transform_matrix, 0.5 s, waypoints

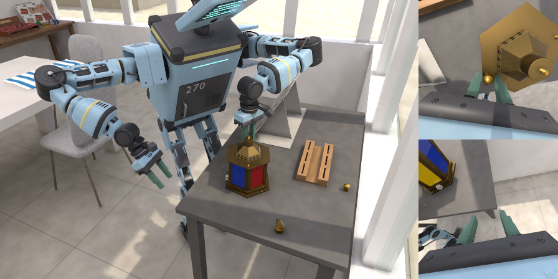R 381 -346 100, 47 35 -81, 59 -81 0, 50. L 405 12 161, 1 0 -100, 13 -99 0, 29. Base. Camera 1179 -611 806, -72 42 -55, 52 85 -4
right matrix: 0.656 0.590 0.472 0.381 0.476 -0.808 0.348 -0.346 0.586 -0.003 -0.810 0.100; gripper: 0.050
left matrix: 0.992 0.129 0.008 0.405 0.129 -0.992 -0.002 0.012 0.008 0.004 -1.000 0.161; gripper: 0.029
base: 0.000 0.000 0.000

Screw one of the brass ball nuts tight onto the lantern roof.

right matrix: 0.658 0.590 0.469 0.381 0.477 -0.807 0.348 -0.346 0.584 -0.005 -0.812 0.099
left matrix: 0.330 0.944 0.005 0.405 0.944 -0.330 0.000 0.012 0.002 0.004 -1.000 0.161
